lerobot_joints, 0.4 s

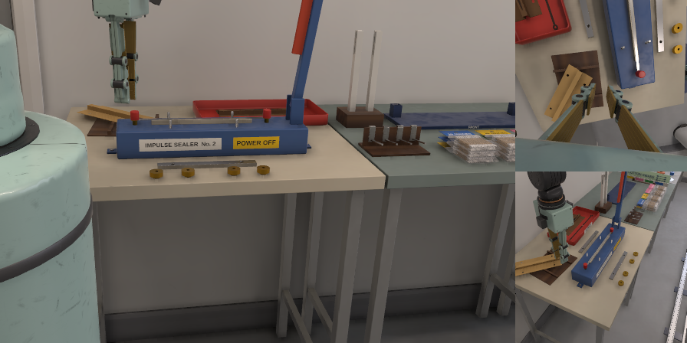R joints 13 45 107 0 29 97, 757 -167 108, -2 0 -100, -94 34 2, 30. Torso joints 164. Base. Camera -530 -194 408, 91 -20 -36, -20 -98 4
{"j1.pos": 12.9, "j2.pos": 45.0, "j3.pos": 107.0, "j4.pos": -0.2, "j5.pos": 29.0, "j6.pos": 97.4, "grip.pos": 17, "t1.pos": 164.5, "forward.pos": 0.0, "left.pos": 0.0, "turn_left.pos": 0.0}

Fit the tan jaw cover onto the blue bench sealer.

{"j1.pos": 10.6, "j2.pos": 50.9, "j3.pos": 95.3, "j4.pos": 0.5, "j5.pos": 33.5, "j6.pos": 116.3, "grip.pos": 17, "t1.pos": 164.4, "forward.pos": -0.1, "left.pos": -0.1, "turn_left.pos": 0.0}
